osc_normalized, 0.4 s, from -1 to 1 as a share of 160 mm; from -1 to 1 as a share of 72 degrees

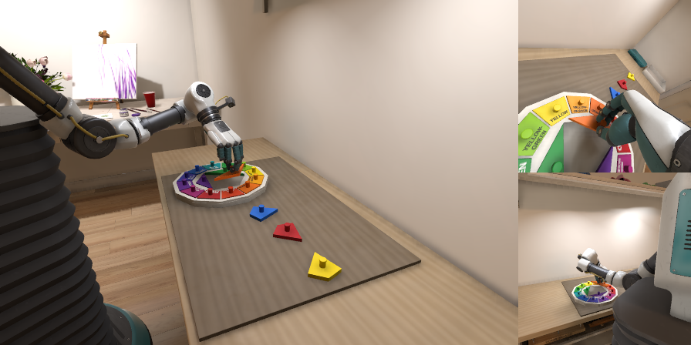R 513 -337 80, 0 -3 -100, -8 -100 3, 5, tips 14 35 124, 24 55 126, 6 56 125, -10 41 63, -22 40 57. Base. Camera -52 -928 407, 70 60 -39, 64 -76 -3

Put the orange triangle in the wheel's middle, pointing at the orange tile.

[0.007, 0.018, -0.096, 0.000, 0.001, -0.009, 1.00, 0.000, 0.000, 0.000, 0.000, 0.000, 0.000, 0.000, 0.000, 0.000, 0.000, 0.000, 0.000, 0.000, 0.000, 0.000, 0.000, 0.000, 0.000]
